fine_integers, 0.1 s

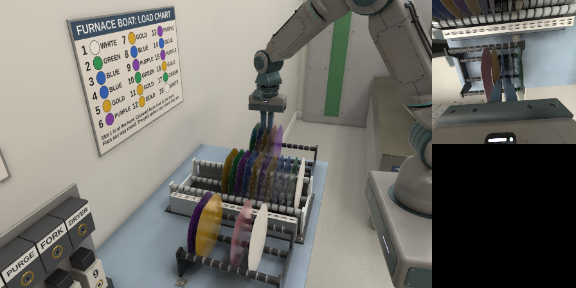R 473 -211 146, 0 1 -100, 99 -17 0, 8. Base. Camera 404 749 572, 22 -87 -44, -97 -22 -5
47323,-21100,14620,-23987,-20192,-23,800,0,0,0

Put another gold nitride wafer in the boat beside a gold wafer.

47325,-21097,14712,-24001,-20202,-33,0,17,1,-4
